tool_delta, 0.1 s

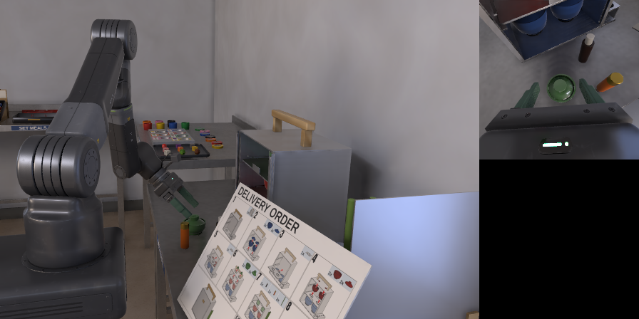R -139 469 1238, 71 70 -9, -14 1 -99, 80. Base. Camera 1306, 1 24 97, 100 -3 0

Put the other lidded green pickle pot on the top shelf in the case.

R493508482508513495511
